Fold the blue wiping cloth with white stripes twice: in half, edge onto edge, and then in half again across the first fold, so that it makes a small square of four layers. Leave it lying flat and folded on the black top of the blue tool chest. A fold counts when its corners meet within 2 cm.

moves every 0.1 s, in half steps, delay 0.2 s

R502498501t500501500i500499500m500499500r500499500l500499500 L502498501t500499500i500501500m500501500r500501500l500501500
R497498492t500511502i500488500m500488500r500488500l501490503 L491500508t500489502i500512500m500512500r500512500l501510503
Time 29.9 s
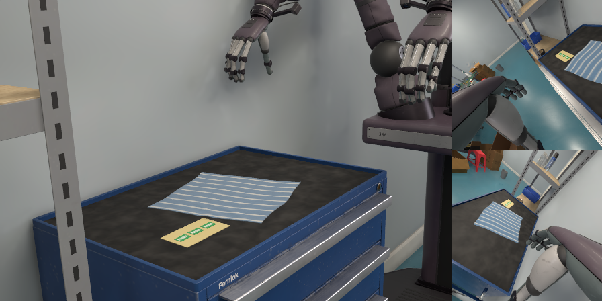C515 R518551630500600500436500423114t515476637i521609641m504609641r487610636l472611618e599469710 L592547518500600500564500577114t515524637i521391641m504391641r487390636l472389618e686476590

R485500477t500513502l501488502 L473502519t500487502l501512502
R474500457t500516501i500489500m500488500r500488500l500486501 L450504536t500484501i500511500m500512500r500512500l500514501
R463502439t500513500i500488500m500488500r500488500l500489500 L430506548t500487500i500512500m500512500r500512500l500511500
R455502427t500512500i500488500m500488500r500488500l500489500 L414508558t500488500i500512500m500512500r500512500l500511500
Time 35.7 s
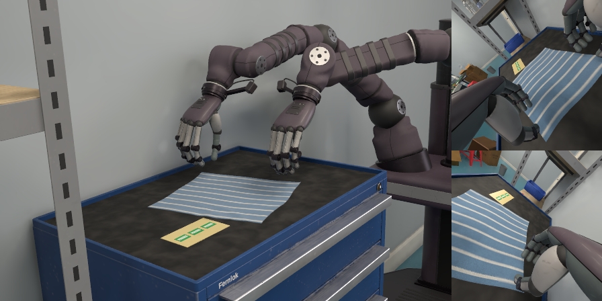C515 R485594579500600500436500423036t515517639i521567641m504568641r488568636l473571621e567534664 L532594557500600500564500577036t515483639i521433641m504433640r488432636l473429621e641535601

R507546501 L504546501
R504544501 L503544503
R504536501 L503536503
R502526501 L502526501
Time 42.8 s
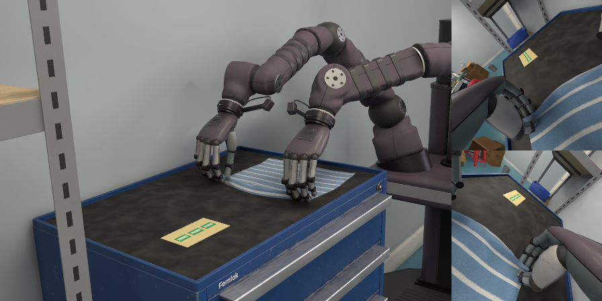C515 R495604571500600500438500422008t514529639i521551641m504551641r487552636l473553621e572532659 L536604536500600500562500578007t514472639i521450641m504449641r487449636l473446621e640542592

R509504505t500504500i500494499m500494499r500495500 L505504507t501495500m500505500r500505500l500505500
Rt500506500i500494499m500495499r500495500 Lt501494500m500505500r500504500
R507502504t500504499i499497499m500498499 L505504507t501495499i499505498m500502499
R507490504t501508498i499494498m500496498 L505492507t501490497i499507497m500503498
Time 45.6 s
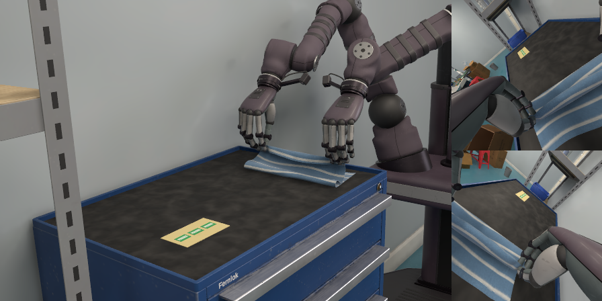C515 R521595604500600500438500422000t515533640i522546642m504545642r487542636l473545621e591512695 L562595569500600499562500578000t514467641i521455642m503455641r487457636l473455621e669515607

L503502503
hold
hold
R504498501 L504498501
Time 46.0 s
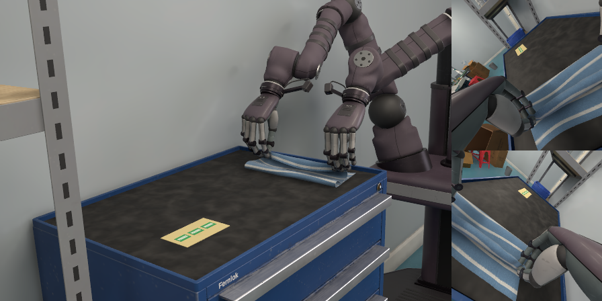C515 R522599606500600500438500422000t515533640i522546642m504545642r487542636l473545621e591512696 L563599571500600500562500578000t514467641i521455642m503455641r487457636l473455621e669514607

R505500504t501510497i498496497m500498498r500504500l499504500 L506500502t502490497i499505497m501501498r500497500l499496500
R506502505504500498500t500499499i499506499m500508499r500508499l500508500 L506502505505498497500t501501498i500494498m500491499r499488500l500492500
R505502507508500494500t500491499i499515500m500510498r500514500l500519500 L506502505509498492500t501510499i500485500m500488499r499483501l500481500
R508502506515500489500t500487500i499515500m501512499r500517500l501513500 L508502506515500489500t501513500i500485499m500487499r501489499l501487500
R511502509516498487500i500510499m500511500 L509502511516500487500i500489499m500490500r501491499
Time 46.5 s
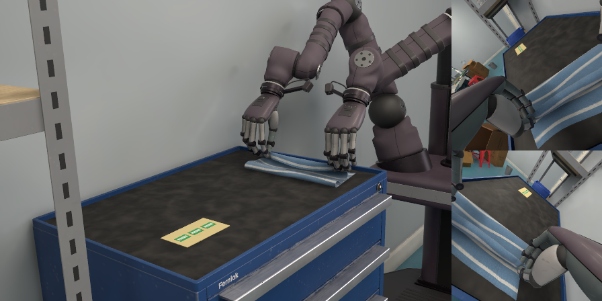C515 R523600607501600501438501422002t515533640i521550641m504550641r487548635l472551621e591512696 L564600572501600501562499579002t514467639i521451641m504450640r487449636l472449621e669514608

R515500516517498486500t500496500i500503499l500505500 L515502516516500487500i500496499l500495500
R519498521516500487500m500503500 L517500520515500489500t500501500
R520496523515500489500 L519498524515500489500
R522496524513500490500 L520496525515500489500
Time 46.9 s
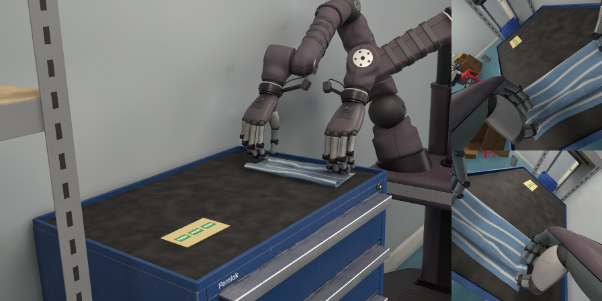C515 R524600608507599509438512422026t515521640i521562640m504562640r487563636l473563621e590512693 L565600573507599509561488578026t515479640i521437640m504438640r488438635l473437621e667516605

R522494524513500490500 L522494527515500489500
R523494525513500490500 L522496524513500490500
R522498524509500492500 L522498524
R519502521 L519502521
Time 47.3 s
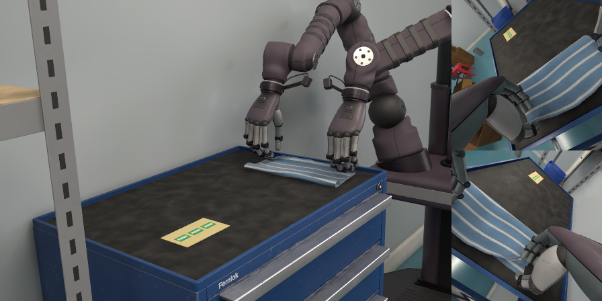C515 R528600613515597518440524424026t515521640i521562640m504563640r487563636l473566621e590512693 L569600579515597519560476577027t515479640i521437640m504438640r488437635l473434621e667516604

R516508519 L517506520
R514512515 L514510515
R509514511 L509514508
R506512505 L506514505
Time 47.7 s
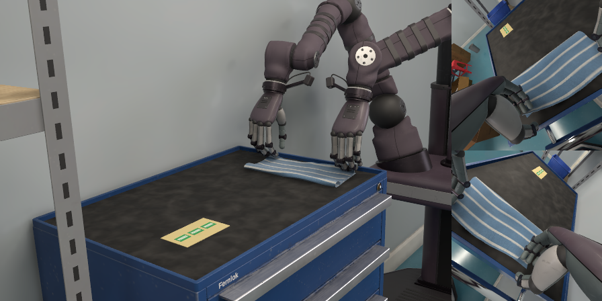C515 R531600617517596521440527424026t515521640i521562640m504563640r487563636l473566621e591512695 L572600582516596521559473576027t515479640i521437640m504438640r488437635l473434621e669515604

R503506503
L503502503
R503488503497500503500 L504486501499500502500
R505472504496500505500 L503474503495502503500
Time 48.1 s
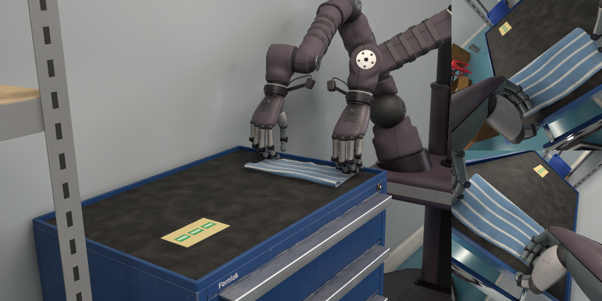C515 R532602618517596521440527424026t515521640i521562640m504563640r487563636l473566621e591512695 L573602583516596521559473576027t515479640i521438640m504438640r488437635l473434621e669515605

R511452512 L502460507495510506500
R521436521 L498454514496518505500
R533424536501500498500 L492454519499530504500
R542414546503502497500 L483460523499536504500
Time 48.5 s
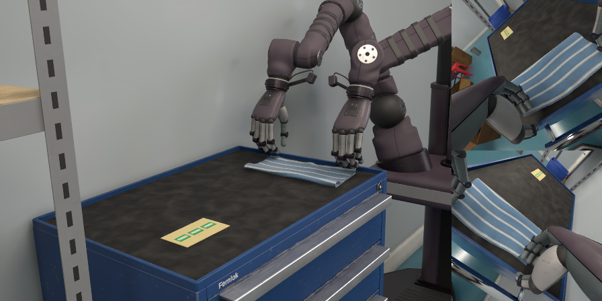C515 R533598619515597520440525424026t515521640i521562640m504563640r487563636l473566621e593511698 L573598584515597518562476575027t515479640i521437640m504438640r488437635l473434621e671514605

R550408559505502497500 L474468525500542506500
R558406565507502495500 L465472525499544507500
R564410570507502495500 L459476526499546507500
R565416574508502494500 L454478526499546507500
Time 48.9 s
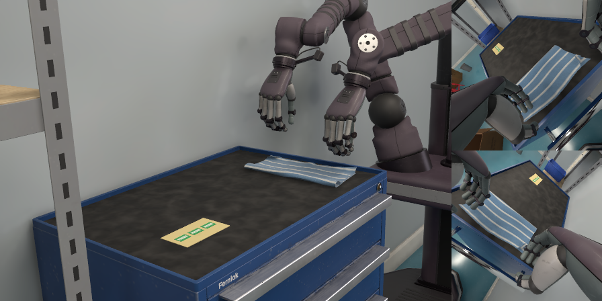C515 R538585626516597520439526425026t515521640i521562640m504563640r487563636l473566621e599510708 L570592587516598515575478562027t515479640i521437640m504438640r488437635l473434621e673514605

R564430573 L451482527500544506500
R561440568507500495500 L448484530500544506500
R551456557505500494500 L447486528500544506500
R543466545 L447488531499546507500
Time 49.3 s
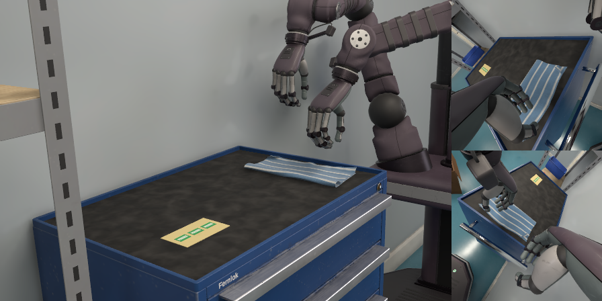C515 R550569640519595524439531427026t515521640i521562640m504563640r487563636l473566621e606511721 L561589592516598510591481536027t515479640i521437640m504438640r488437635l473434621e669516603

R526482528504500495500 L447492528501546508500
R515490513 L448494530501546508500
L451496529501546508500
L453500531499544507500
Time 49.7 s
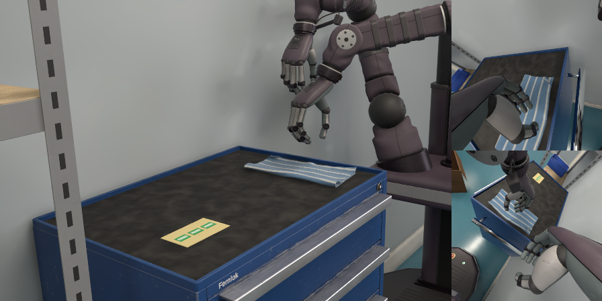C515 R557564647522594526440534427026t515521640i521562640m504563640r487563636l473566621e611513729 L551587597515599505598485510027t515479640i521437640m504438640r488437635l473434621e662520600

L453502533499544507500
L451506532500544506500
L450508534500546506500
L450510534500546506500
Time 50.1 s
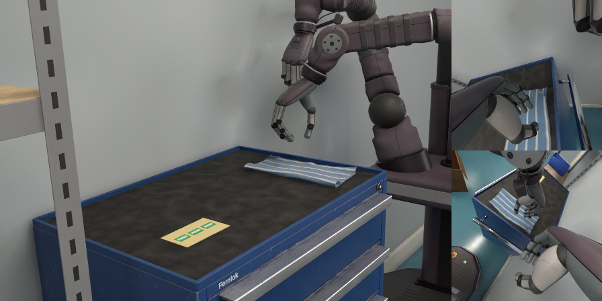C515 R557564647522594526440534427026t515521640i521562640m504563640r487563636l473566621e611513728 L542587602512599501598489483027t515479640i521437640m504438640r488437635l473434621e654526597

L450512534499546507500
L450514534499544507500
L454516532499542507500
L458516530500536506500
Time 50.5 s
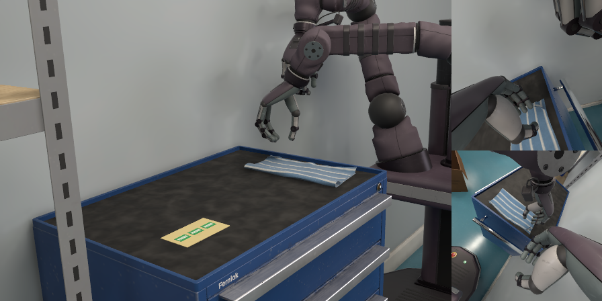C515 R557564647522594526440534427026t515521640i521562640m504563640r487563636l473566621e611513728 L534589607509600499591491460027t515479640i521437640m504438640r488437635l473434621e644535596

L466514524499530504500
L474512518500524503500
L485506511
hold
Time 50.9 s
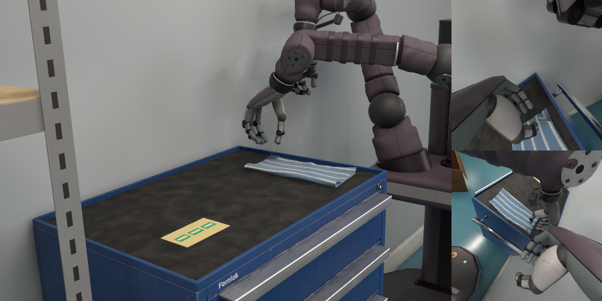C515 R557564647522594526440534427026t515521640i521562640m504563640r487563636l473566621e611513728 L525592612505600496579494439027t515479640i521437640m504438640r488437635l473434621e634545599

hold
hold
hold
L505502494505500507500
L509506487510500513500
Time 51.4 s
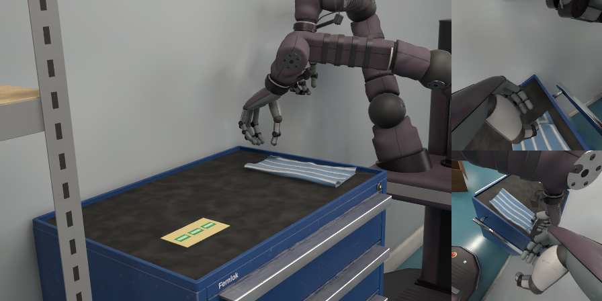C515 R557564647522594526440534427026t515521640i521562640m504563640r487563636l473566621e611513728 L524593613504600497576495436027t515479640i521437640m504438640r488437635l473434621e630549602

L513512479516498521500
L515516476520498525500
L514520478522498527500
L511522481522498524500
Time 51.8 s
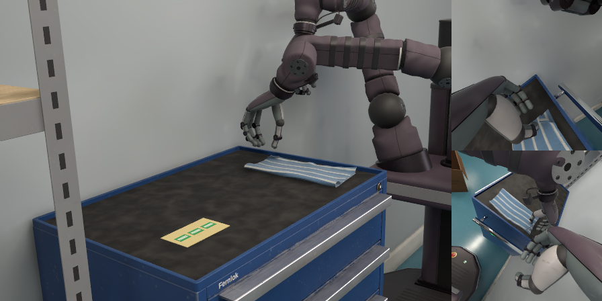C515 R557564647522594526440534427026t515521640i521562640m504563640r487563636l473566621e611513728 L524594611496600502577505436027t515479640i521437640m504438640r488437635l473434621e635547595

L509526489516500519500
L505528497511500512500
L503522508
L503512518
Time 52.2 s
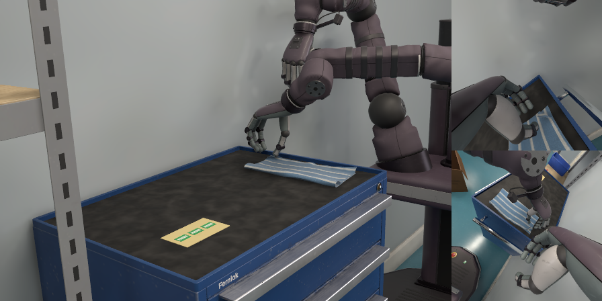C515 R557564647522594526440534427026t515521640i521562640m504563640r487563636l473566621e611513728 L525599609483598513575522438027t515479640i521437640m504438640r488437635l473434621e643546584

L502502525
L501498530
L501496530
L501496530
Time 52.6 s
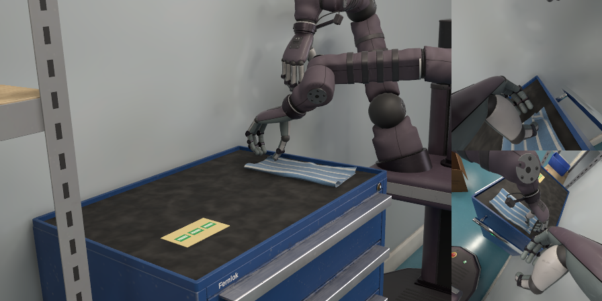C515 R557564647522594526440534427026t515521640i521562640m504563640r487563636l473566621e611513728 L525601612482597515575524438027t515479640i521437640m504438640r488437635l473434621e644547582

L502496528
L502496525
L502498520
L501502517
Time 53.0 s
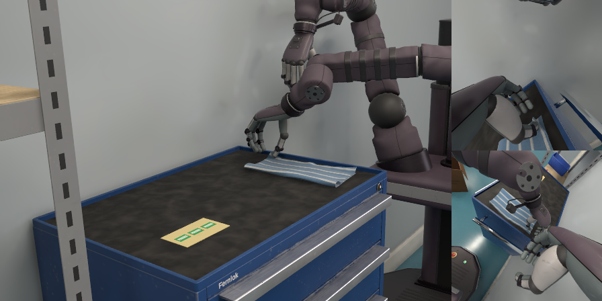C515 R557564647522594526440534427026t515521640i521562640m504563640r487563636l473566621e611513728 L525601617482597515575524438027t515479640i521437640m504438640r488437635l473434621e644545584

L501506511
L502510507e498508493
L502508504
hold
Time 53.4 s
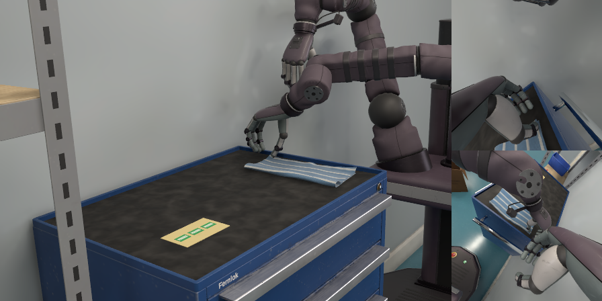C515 R557564647522594526440534427026t515521640i521562640m504563640r487563636l473566621e611513728 L524602619482597515575524438027t515479640i521437640m504438640r488437635l473434621e643544585

hold
L503500500
L503486500
L503472497
L502462491495500496500
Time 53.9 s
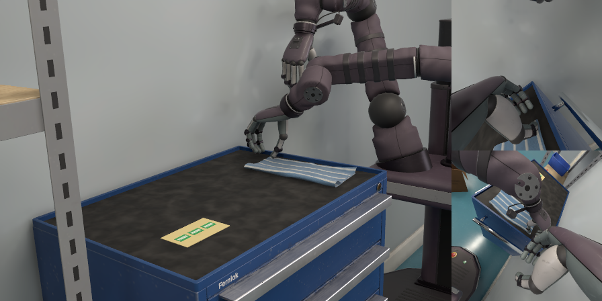C515 R557564647522594526440534427026t515521640i521562640m504563640r487563636l473566621e611513728 L524602620482597515575524438026t515479639i521437640m504438640r488437635l473434621e643545584

L502462486491500489500
L500472479484500481500
L498482477481500476500
L498492477481500476500
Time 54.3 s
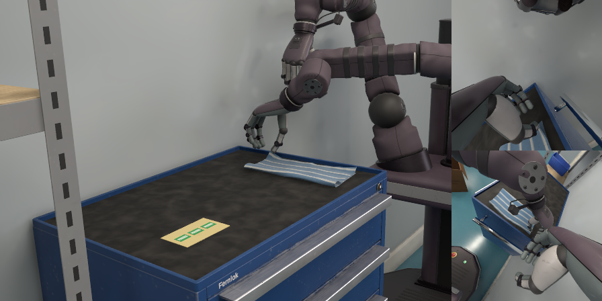C515 R557564647522594526440534427026t515521640i521562640m504563640r487563636l473566621e611513728 L524598618484598513575521438027t515479639i521437640m504438640r488437635l473434621e643544586

L498494480481500479500
L500496484483500483500
L500496487488500487500
L501498493492500491500
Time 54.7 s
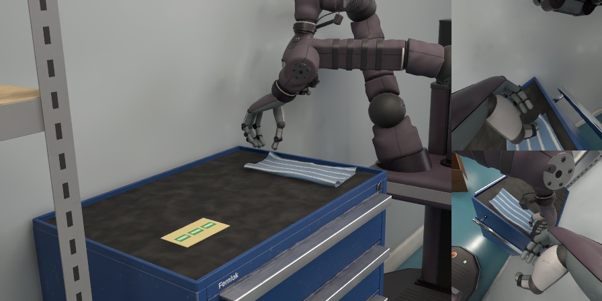C515 R557564647522594526440534427026t515521640i521562640m504563640r487563636l473566621e611513728 L524596614497600503577504436027t515479639i521437640m504438640r488437635l473434621e636546594

hold
hold
hold
L503510503
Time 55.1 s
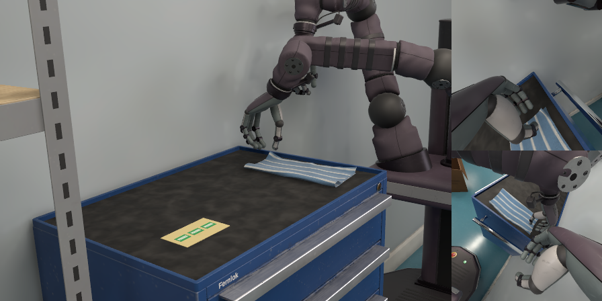C515 R557564647522594526440534427026t515521640i521562640m504563640r487563636l473566621e611513728 L524596612504600497577495436027t515479639i521437640m504438640r488437635l473434621e632548599

L502524504
L503534503
L502534501
L503530500
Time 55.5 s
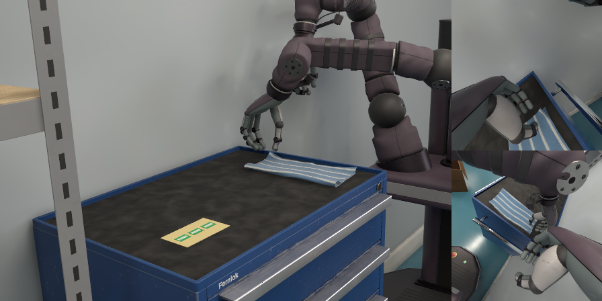C515 R557564647522594526440534427026t515521640i521562640m504563640r487563636l473566621e611513728 L524597612504600496577494436027t515479639i521437640m504438640r488437635l473434621e632548599

L503524500
L503516500
L503510500
L503506500
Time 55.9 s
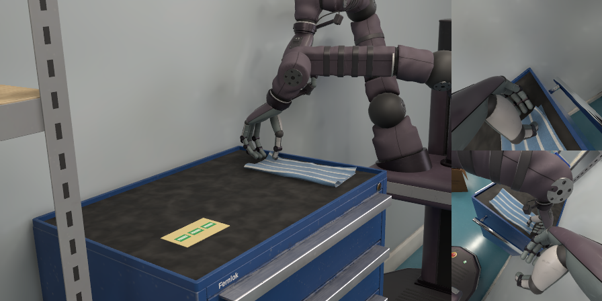C515 R557564647522594526440534427026t515521640i521562640m504563640r487563636l473566621e611513728 L524603612504600496577494436027t515479639i521437640m504438640r488437635l473434621e632549597

hold
Li500499501
hold
Lt500499500
Lt500495500i500503501m500504500r500504500l500506500
L505504497
L508502497t500495500i500504500m500505500r500504500l500506500
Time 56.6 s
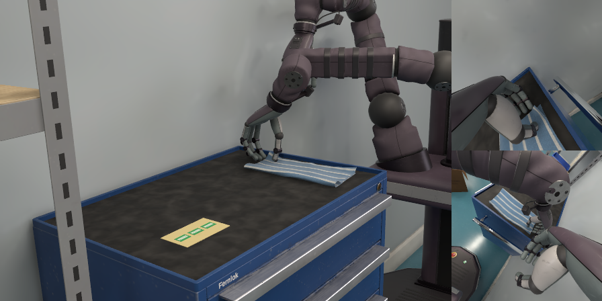C515 R557564647522594526440534427026t515521640i521562640m504563640r487563636l473566621e611513728 L524604612504600497577495436026t515479640i521438640m504438640r488437635l473434621e632549597

L511502493t500496500i500505500m500505500r500504500l500506500
L511502493t500496500i500505500m500505500r500504500l500506500
L511502493t500496500i500504500m500505500r500504500l500506500
L510502495t500496500i500505500m500505500r500504500l500506500
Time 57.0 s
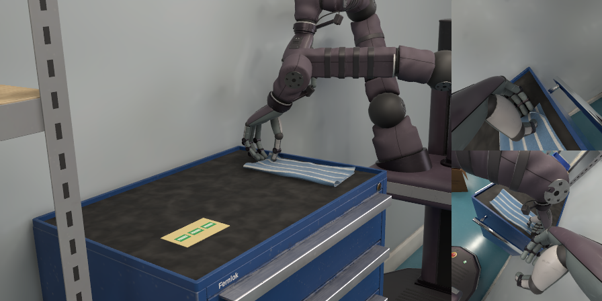C515 R557564647522594526440534427026t515521640i521562640m504563640r487563636l473566621e611513728 L525604612504600497577495436015t515473640i521442640m504444640r488442636l473442621e633549596

L510502495t500496500i500504500m500505500r500504500l500506500
L510502495t500496500i500505500m500505500r500504500l500506499
L511502493t500495500i500506500m500505500r500504500l500505499
L511504493t501494500m500505500r500504500
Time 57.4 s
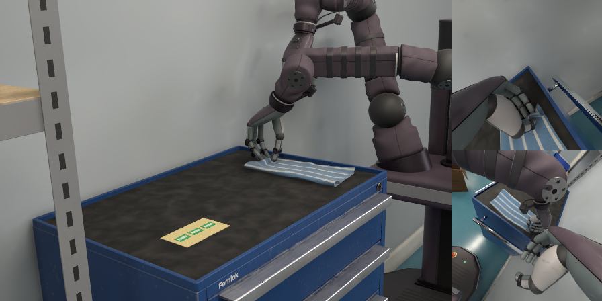C515 R557564647522594526440534427026t515521640i521562640m504563640r487563636l473566621e611513728 L526604611504600497577495436005t515469640i521447641m504450640r488448636l473450621e634548595

L508504494t501498499i499508499m500506500r500505500
L505502497500500500500i499507499r500505500
L507492495503500505500t501496499i499505499m501502499r500505500
L511480493508500509500t502490498i499503498m501501498
